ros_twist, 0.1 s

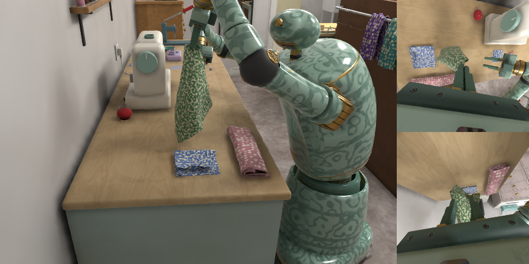R 548 -99 315, 11 70 -71, -99 7 -9, 30. L 567 88 479, 22 -31 -92, -23 -94 26, 2. Base. Camera 622 1093 686, -6 -89 -46, -100 7 0

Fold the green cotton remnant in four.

right_twist: {linear: {x: 0.000, y: 0.000, z: 0.000}, angular: {x: 0.00, y: 0.00, z: 0.00}}
right_gripper: {position: 0.030}
left_twist: {linear: {x: 0.000, y: 0.000, z: 0.000}, angular: {x: 0.00, y: 0.00, z: 0.00}}
left_gripper: {position: 0.000}
cmd_vel: {linear: {x: 0.000, y: 0.000}, angular: {z: 0.00}}
